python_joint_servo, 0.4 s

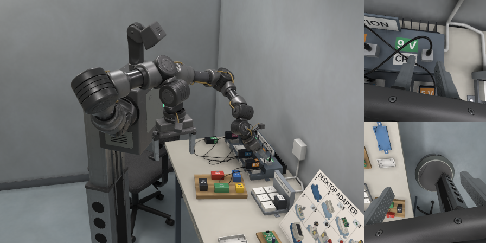R joints 160 53 -123 136 -81 45 -145, 331 -350 500, 0 0 -100, -77 -64 0, 110. L joints 64 57 -95 108 -46 -58 146, 546 417 114, 58 27 -77, 40 -91 -1, 33. Torso joints 852. Base. Camera 716 -1465 1179, -28 86 -43, 95 31 1
right.servo_j([2.784, 0.920, -2.140, 2.378, -1.420, 0.791, -2.531])
right.gripper.move(0.110)
left.servo_j([1.117, 0.990, -1.653, 1.877, -0.807, -1.010, 2.549])
left.gripper.move(0.033)
torso.move(0.852)
base.move(0.000, 0.000, 0.000)

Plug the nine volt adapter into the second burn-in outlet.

right.servo_j([2.786, 0.919, -2.140, 2.376, -1.421, 0.792, -2.533])
left.servo_j([1.200, 1.123, -1.674, 2.027, -1.053, -0.831, 2.492])
left.gripper.move(0.051)
torso.move(0.851)
